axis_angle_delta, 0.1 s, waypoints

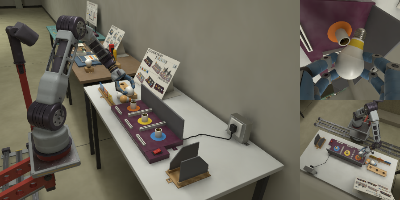R 792 252 157, 41 -54 -73, 91 17 38, 45, tips 19 -30 146, 18 31 146, -18 26 145, -18 -29 146. Camera 277 -1055 807, 40 79 -46, 90 -44 2

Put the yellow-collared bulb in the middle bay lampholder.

position: 0.9 -4.9 1.0; rotation: -0.64 0.39 0.66 15.8; gripper: 3.0; thumb: 0.0 1.6 -0.5; index: 0.0 -2.6 -0.7; middle: 0.0 -2.0 -0.6; ring: 0.0 2.3 -0.6
